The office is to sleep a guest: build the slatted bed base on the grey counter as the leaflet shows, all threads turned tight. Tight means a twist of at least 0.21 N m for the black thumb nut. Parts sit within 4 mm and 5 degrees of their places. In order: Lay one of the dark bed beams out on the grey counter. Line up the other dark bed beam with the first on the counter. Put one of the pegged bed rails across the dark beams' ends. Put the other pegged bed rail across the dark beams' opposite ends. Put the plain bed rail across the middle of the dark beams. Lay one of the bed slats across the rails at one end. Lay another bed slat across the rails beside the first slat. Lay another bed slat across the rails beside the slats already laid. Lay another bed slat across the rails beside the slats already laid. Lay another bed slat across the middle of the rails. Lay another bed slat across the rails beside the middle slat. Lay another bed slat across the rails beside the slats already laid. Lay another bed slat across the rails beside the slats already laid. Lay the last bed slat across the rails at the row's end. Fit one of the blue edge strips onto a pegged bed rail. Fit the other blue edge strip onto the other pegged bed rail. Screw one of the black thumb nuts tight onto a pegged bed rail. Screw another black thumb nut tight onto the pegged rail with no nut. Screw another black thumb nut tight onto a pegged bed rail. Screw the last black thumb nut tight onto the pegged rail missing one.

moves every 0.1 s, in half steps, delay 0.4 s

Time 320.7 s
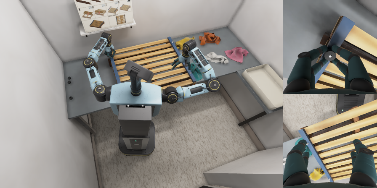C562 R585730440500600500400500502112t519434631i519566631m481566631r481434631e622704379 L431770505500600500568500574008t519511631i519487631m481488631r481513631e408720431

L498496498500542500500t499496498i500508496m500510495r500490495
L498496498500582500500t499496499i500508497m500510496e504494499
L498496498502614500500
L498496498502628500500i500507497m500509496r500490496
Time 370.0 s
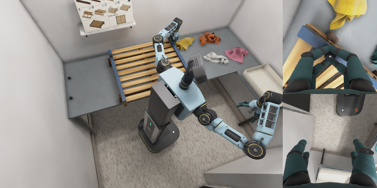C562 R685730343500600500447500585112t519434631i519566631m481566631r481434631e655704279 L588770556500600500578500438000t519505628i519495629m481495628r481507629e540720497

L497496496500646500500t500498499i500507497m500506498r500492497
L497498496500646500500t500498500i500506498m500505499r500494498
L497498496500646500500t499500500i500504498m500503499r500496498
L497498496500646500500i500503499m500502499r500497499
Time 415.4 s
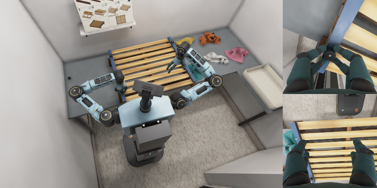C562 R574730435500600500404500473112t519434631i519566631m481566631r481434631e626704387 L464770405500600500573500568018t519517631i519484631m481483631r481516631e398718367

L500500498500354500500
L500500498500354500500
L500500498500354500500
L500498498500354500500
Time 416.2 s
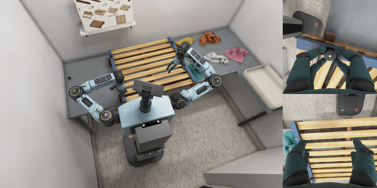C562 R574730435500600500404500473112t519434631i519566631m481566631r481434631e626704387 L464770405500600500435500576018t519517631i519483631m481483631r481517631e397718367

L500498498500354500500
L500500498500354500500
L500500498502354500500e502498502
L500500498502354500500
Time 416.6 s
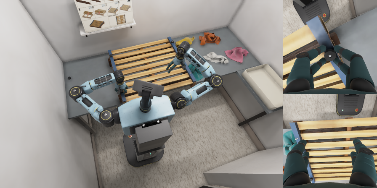C562 R574730435500600500404500473112t519434631i519566631m481566631r481434631e626704387 L464770405500600500401500515018t519517631i519483631m481483631r481517631e398718367

L500498498502354500500
L500498498500354498500
L498500498500352500500e498496500
L497500496500352500500
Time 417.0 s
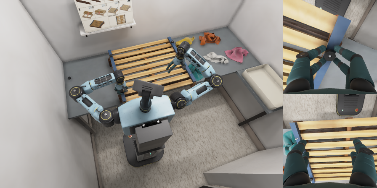C562 R574730435500600500404500473112t519434631i519566631m481566631r481434631e626704387 L464770405500600500428499430018t519517631i519483631m481483631r481517631e398718367

L497500496500354500500
L500498498502354500500
L500498498502354500500
L500498498500354500500t500496500i500505500m500504500r500496500e498494500
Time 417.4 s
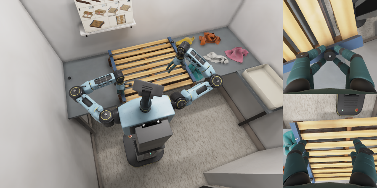C562 R574730435500600500404500473112t519434631i519566631m481566631r481434631e626704387 L464770405500600500502500400018t519517631i519483631m481483631r481517631e398718367

L500500498500354500500
L500500498500362500500t500496500i500505500m500504500r500496500
L500500498500400500500t500496500i500505500m500504500r500496500
L499498496500442500500t500498499i500504498m500504499r500496499
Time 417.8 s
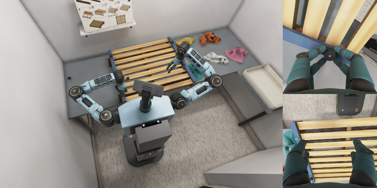C562 R574730435500600500404500473112t519434631i519566631m481566631r481434631e626704387 L464770405500600500574500433018t519517631i519483631m481483631r481517631e397718367

Lt500490496i500516493m500516493r500485493
Lt500482491i500527485m500527485r500474485
L500498498t500487494i500520489m500519490r500481490
Li500518490r500484492
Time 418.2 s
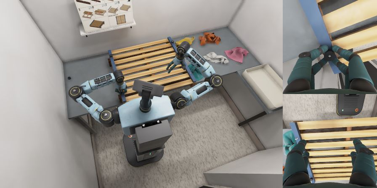C562 R574730435500600500404500473112t519434631i519566631m481566631r481434631e626704387 L464770405500600500600500502008t519512631i519488631m481487631r481512631e397717367

L500496498502526500500t499495498i500513494m500510495r500489495
L500498498502570500500t499496499i500511495m500508496r500490496
L500498498500610500500i500512494m500509496r500489495
L502498498500634500500t499497499i500510495m500507497r500491496e500496502
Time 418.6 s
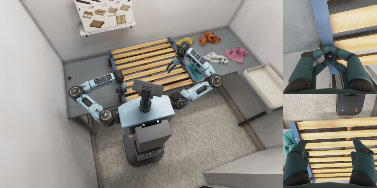C562 R574730435500600500404500473112t519434631i519566631m481566631r481434631e626704387 L464770405500600499599500513000t520505628i519495629m481496628r481505628e397718367

L502498498500642500500
L500498498500646500500i500509496m500507497r500492497
L500498498500646500500
L499498496500646500500t499498500i500508497m500505498r500494498
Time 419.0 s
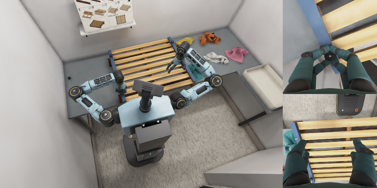C562 R574730435500600500404500473112t519434631i519566631m481566631r481434631e626704387 L464770405500600500599500484000t519505629i519494630m481495628r481506629e397718367

L499498496500646500500i500507498m500504499r500495498e502498502
L499498496500646500500t499499500i500505498m500503499
L499500496500648500500i500504498m500502499r500497499
L499500496500648500500t499500501i500503499m500501500r500498500
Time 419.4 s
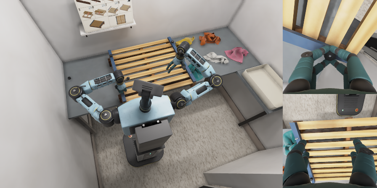C562 R574730435500600500404500473112t519434631i519566631m481566631r481434631e626704387 L464770405500600500557500418000t519506629i519494630m481495629r481506629e397718367

L499500496500646500500t500501500i500502499r500499500
L500500498500646500500t500502500i500501499m500500501r500499500e500496502
L500500498500646500500m500499500r500501500
L499500496500646500500t499502501i500501499
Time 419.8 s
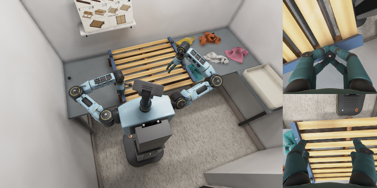C562 R574730435500600500404500473112t519434631i519566631m481566631r481434631e626704387 L464770405500600500479500402000t519506630i519493631m481494629r481506630e397718367

L499500496500646500500
L499500496500648500500
L499500496500648500500r500499500e505498503
L499500496500648500500i500501500
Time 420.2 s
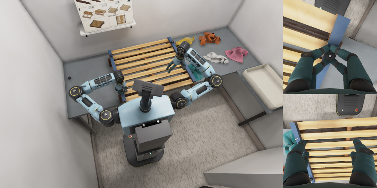C562 R574730435500600500404500473112t519434631i519566631m481566631r481434631e626704387 L464770405500600500414500448000t519507630i519492631m481494630r481507630e397718367

L499500496500646500500m500499501
L500500498500646500500r500500501
L498498498500646500500
L498500498500646500500i500499500e500496502
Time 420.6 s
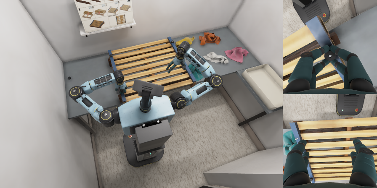C562 R574730435500600500404500473112t519434631i519566631m481566631r481434631e626704387 L464770405500600500404500527000t519507630i519492630m481493630r481508630e397718367

L500500498500646500500m500498501
L500500498500646500500
L500500498500646500500t500502501r500501500
L500500498502648500500t500505501i500496500m500495501r500504500
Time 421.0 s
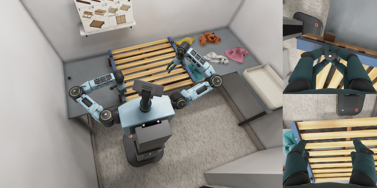C562 R574730435500600500404500473112t519434631i519566631m481566631r481434631e626704387 L464770405500600500454500589000t519508630i519492631m481493630r481508631e397718367

L500500498502622500500t500508501i500493500m500491501r500508500e498498498
L499500496502580500500t499508500i500493500m500490500r500509500
L497500496500514500500t499507500i500494500m500491500
L497500496500444500500t500503500r500503500
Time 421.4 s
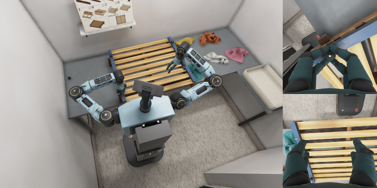C562 R574730435500600500404500473112t519434631i519566631m481566631r481434631e626704387 L464770405500600499523501597000t519507630i519491631m481493630r481508631e398718367

L498500498500394500500t500501500i500499500m500498500
L500500498500366500500m500500501
L500500498500358500500m500501500e500494502
L500498498500354500500m500501500
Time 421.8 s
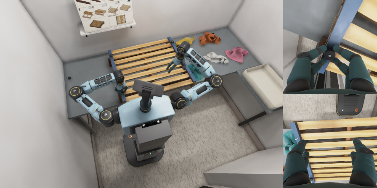C562 R574730435500600500404500473112t519434631i519566631m481566631r481434631e626704387 L464770405500600500576500566016t518516631i519484631m481484631r481516631e397718367

L500498498500354500500
L500498498500354500500
L500498498500354500500
L498500498500354500500
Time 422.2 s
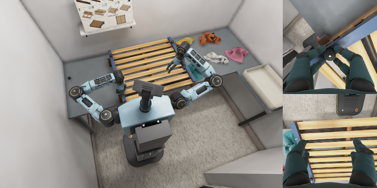C562 R574730435500600500404500473112t519434631i519566631m481566631r481434631e626704387 L464770405500600500521500598018t519517631i519483631m481482631r481517631e397718367

L498500498500354500500e500498500
L497500496500354500500
L499500496500354500500
L499500496500354500500
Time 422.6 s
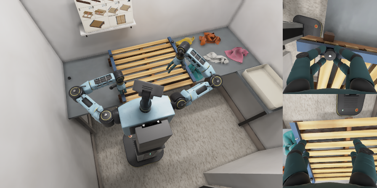C562 R574730435500600500404500473112t519434631i519566631m481566631r481434631e626704387 L464770405500600500443500582018t519517631i519483631m481483631r481517631e397718367

L500500498500354500500e500496502
L500498498500354500500
L500498498500354500500
L500498498500354500500
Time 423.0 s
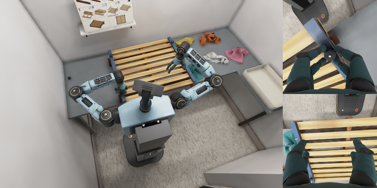C562 R574730435500600500404500473112t519434631i519566631m481566631r481434631e626704387 L464770405500600500401500515018t519517631i519483631m481483631r481517631e397718367

L498500498500354500500
L498500498502354500500
L498500498502354500500e498496498
L499500496500354500500
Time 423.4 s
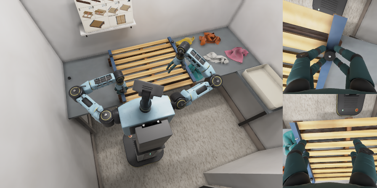C562 R574730435500600500404500473112t519434631i519566631m481566631r481434631e626704387 L464770405500600500421500438018t519517631i519483631m481483631r481517631e398718367

L499500496500354500500
L500498498500352500500
L500498498500352500500
L500498498500354500500e498496500
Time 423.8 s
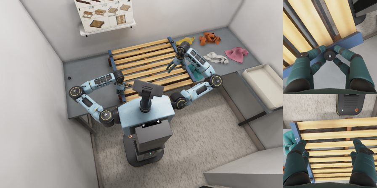C562 R574730435500600500404500473112t519434631i519566631m481566631r481434631e626704387 L464770405500600500491500400018t519517631i519483631m481483631r481517631e397718367

L500500498500354500500t500495500i500504500m500505500r500495500
L498500498502354500500
L498500498502378500500t500495500i500504500m500505500
L500498498502422500500t500496500i500505500m500505500r500496500
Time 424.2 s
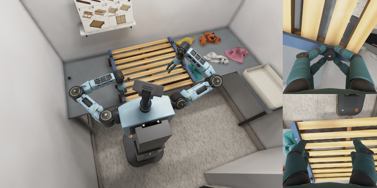C562 R574730435500600500404500473112t519434631i519566631m481566631r481434631e626704387 L464770405500600500559500419018t519517631i519483631m481483631r481517631e398718367

L499498496500462500500t500497499i500504499m500504499r500496499
Lt500490495i500515493m500515493r500485493
Lt500482491i500525486m500526485r500474486
L500500498r500477487
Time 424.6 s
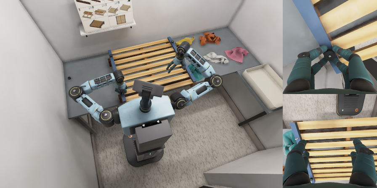C562 R574730435500600500404500473112t519434631i519566631m481566631r481434631e626704387 L464770405500600500600500496010t519513631i519486631m481487631r481513631e397718367

L500498498500508500500t500491496i500516492m500515492r500484492
L500498498500546500500t499496499i500509496m500509497r500491496
L500498498500590500500t499497499i500508496m500507497r500492496e500494502
L500498498500624500500t499498500i500507497m500506498r500493497
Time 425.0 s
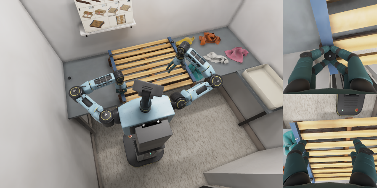C562 R574730435500600500404500473112t519434631i519566631m481566631r481434631e626704387 L464770405500600500599500512000t519506629i519493629m481494629r481506629e397718367

L500498498500640500500i500507497r500493497
L500498498500644500500i500506498m500505498r500494498
L500498498500646500500
L500500498500646500500t499499500i500505499m500504499r500496499e498496500
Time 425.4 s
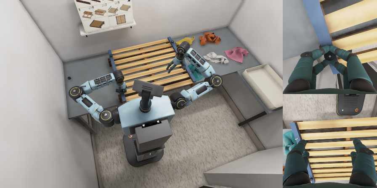C562 R574730435500600500404500473112t519434631i519566631m481566631r481434631e626704387 L464770405500600500600500500000t519505629i519494629m481495629r481505629e397718367

L500500498500648500500t499500500i500503499m500502499r500497499
L500500498500648500500t499501500i500502499m500501500r500498499
L500500498500646498500i500501499m500499500r500499499
L499500496500646498500t500502501i500501500r500500499
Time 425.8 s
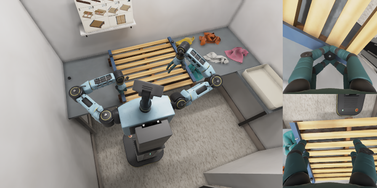C562 R574730435500600500404500473112t519434631i519566631m481566631r481434631e626704387 L464770405500600500565500424000t519505629i519493630m481495629r481506630e398718367

L499500496500646500500r500501500
L499500496500646500500i500501500r500499500e502500502
L499500496500646500500
L499500496500646500500m500499501r500500501
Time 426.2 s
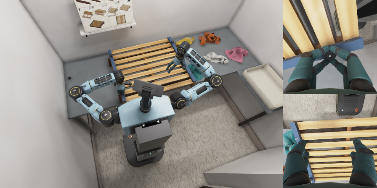C562 R574730435500600500404500473112t519434631i519566631m481566631r481434631e626704387 L464770405500600500489500401000t519506630i519492630m481494630r481507630e398718367

L499500496500646500500i500500499e500494502
L499500496500648500500i500499500
L499500496500648500500m500498501
L499500496500646500500
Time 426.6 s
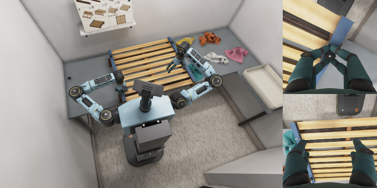C562 R574730435500600500404500473112t519434631i519566631m481566631r481434631e626704387 L464770405500600500420500440000t519507630i519492631m481493630r481508630e397718367

L499500496500646500500t499502501
L499500496500646500500e500496502
L499500496500646500500
L500500498500646500500
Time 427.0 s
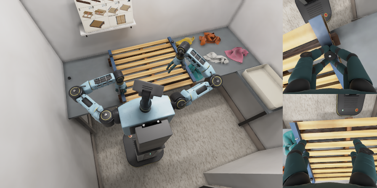C562 R574730435500600500404500473112t519434631i519566631m481566631r481434631e626704387 L464770405500600500402500517000t519507630i519491630m481493630r481508631e397718367

L498500498502646500500
L498500498502646500500
L498500498500646500500e502500502
L500500498500646500500t500503500i500498500m500497500r500503500
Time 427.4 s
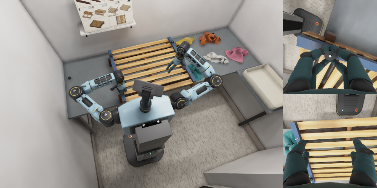C562 R574730435500600500404500473112t519434631i519566631m481566631r481434631e626704387 L464770405500600500445500584001t519508631i519491630m481493630r481508631e397718367

L500500498500640500500t500506500i500495500m500493500r500506500
L500500498500602500500t500508500i500493500m500491500r500509500
L499500496500550500500t499507501i500493501m500491501
L497500496500478500500t499505501m500493501
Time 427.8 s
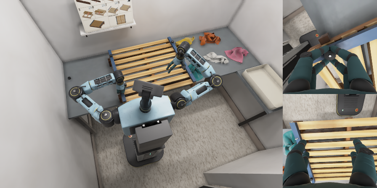C562 R574730435500600500404500473112t519434631i519566631m481566631r481434631e626704387 L464770405500600500523500597001t519508631i519491631m481493631r481508631e397718367

L498500498502418500500t500502500m500497500e498494498
L498500498502378500500i500499500m500499500
L500498498500360500500
L500498498500354500500
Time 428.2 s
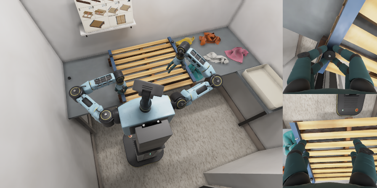C562 R574730435500600500404500473112t519434631i519566631m481566631r481434631e626704387 L464770405500600500575500566014t519515631i519485631m481485631r481515631e398718367

L500498498500354500500
L500500498500354500500m500501500e498496500
L500500498500354500500
L500500498500354500500
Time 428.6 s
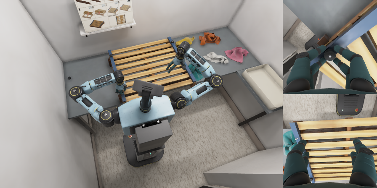C562 R574730435500600500404500473112t519434631i519566631m481566631r481434631e626704387 L464770405500600500531500595019t519517631i519483631m481482631r481517631e397718367

L500498498500354500500
L500498498500354500500
L498500498500354500500
L497500496500354500500e500496500
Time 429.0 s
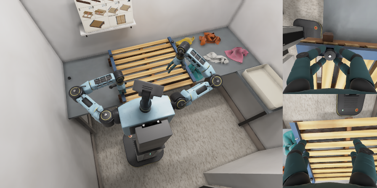C562 R574730435500600500404500473112t519434631i519566631m481566631r481434631e626704387 L464770405500600500452500588019t519517631i519483631m481483631r481517631e397718367

L497500496500354500500
L499500496500354500500
L500500498500354500500
L500500498502354500500
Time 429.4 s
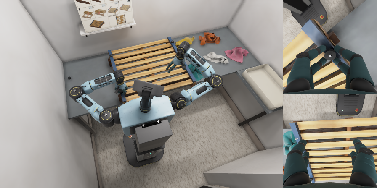C562 R574730435500600500404500473112t519434631i519566631m481566631r481434631e626704387 L464770405500600500406500535019t519517631i519483631m481483631r481517631e398718367

L500498498502354500500e500498500
L500498498500354500500
L498498498500354500500
L498500498500354500500
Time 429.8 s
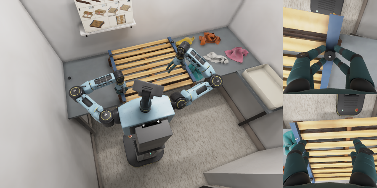C562 R574730435500600500404500473112t519434631i519566631m481566631r481434631e626704387 L464770405500600500416500446019t519517631i519483631m481483631r481517631e398718367

L497500496500354500500e498496498
L499500496502352500500
L499500496502352500500
L500498498502354500500
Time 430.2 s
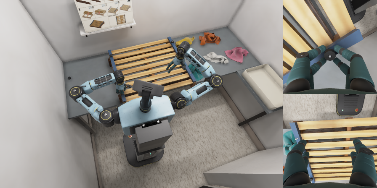C562 R574730435500600500404500473112t519434631i519566631m481566631r481434631e626704387 L464770405500600500481500402019t519517631i519483631m481483631r481517631e398718367

L500498498500354500500t500495500i500505500m500504500r500495500
L500498498500354500500e498496500
L500500498500362500500t500495500i500505500m500505500r500495500
L500500498500400500500t500496500i500505500m500505500r500495500
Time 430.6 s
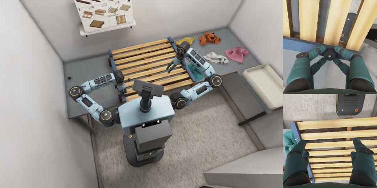C562 R574730435500600500404500473112t519434631i519566631m481566631r481434631e626704387 L464770405500600500559500419019t519517631i519483631m481483631r481517631e397718367

L500500498500444500500t500497499i500506498m500505498r500495498
Lt500491495i500515493m500514493r500486493
Lt500487493i500520489m500520489r500480489
Lt500489495i500518491m500517492r500483492
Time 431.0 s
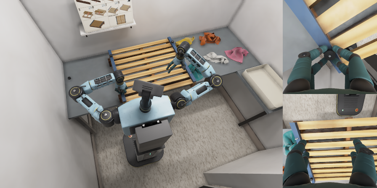C562 R574730435500600500404500473112t519434631i519566631m481566631r481434631e626704387 L464770405500600500599500487010t519513631i519487631m481487631r481513631e397718367

Lt500493497i500514493m500513494r500486493
L500496498502522500500
L500496498502562500500m500512495r500487494
L500496498500598500500t499496498i500512494m500511495r500488494
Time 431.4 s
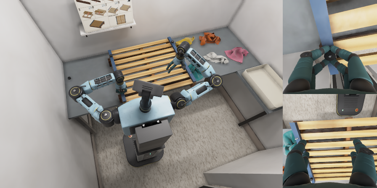C562 R574730435500600500404500473112t519434631i519566631m481566631r481434631e626704387 L464771405500600500599500512000t519507628i519493629m481493628r481507629e398718367

L500496498500622500500t499496499i500511495m500510495r500489495
L500498498500630500500t499495499i500512494m500511495r500487494e498494500
L499498496500632500500t499494498i500514493m500513494r500486493
L499498496500632500500t499493497i500515492m500514493r500485492
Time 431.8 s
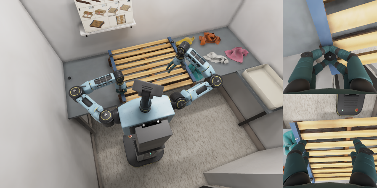C562 R574730435500600500404500473112t519434631i519566631m481566631r481434631e626704387 L464771405500600500600500501000t519505628i519494629m481494629r481507629e397718367

L499498496500634500500t499495498i500513494m500511495r500487494
L499498496500634498500t499496499i500510496m500509496r500489496
L499496496500634498500t500498499i500508496m500507497r500491496
L499498496500632500500t500498500i500507497m500506498r500493497e502498502
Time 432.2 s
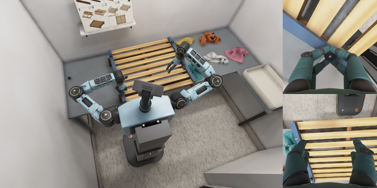C562 R574730435500600500404500473112t519434631i519566631m481566631r481434631e626704387 L464771405500600500583500444000t519505629i519494629m481494629r481507629e397718367

L500498498500632500500t499500500i500505498m500504499r500495498
L500498498500634500500t499501501i500504499m500502499r500497499
L499498496500634500500i500502499m500502499r500498499
L499498496500634500500t500501501m500501500r500498500
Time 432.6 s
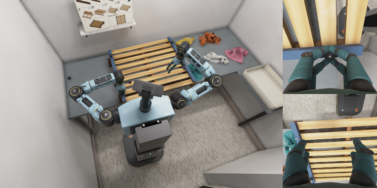C562 R574730435500600500404500473112t519434631i519566631m481566631r481434631e626704387 L464770405500600500514500401000t519505629i519493630m481494629r481507630e397718367

L499498496500634500500t500502500i500501499r500499499e498494500
L499498496500634500500i500500499m500500501r500499500
L499500496500634500500t499506501i500497500m500496500r500503500
L500500498500610500500t499509502i500493501m500492501r500507501
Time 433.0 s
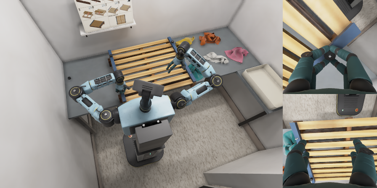C562 R574730435500600500404500473112t519434631i519566631m481566631r481434631e626704387 L464770405500600500452500413000t519506630i519492631m481493630r481508630e398718367

L500500498500572500500t499509502i500492501m500490501r500508501
Lt500507500i500493500m500490501r500508500
Li500496500m500493501r500504500
Lt500501500i500499500m500498500
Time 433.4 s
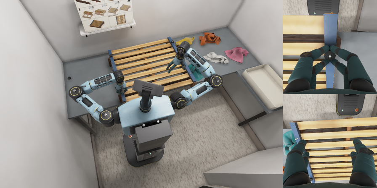C562 R574730435500600500404500473112t519434631i519566631m481566631r481434631e626704387 L464770405500600500402500478001t519508630i519491630m481493630r481509631e397718367

hold
Lm500501500
hold
Lt500494500i500505500m500505500r500495500
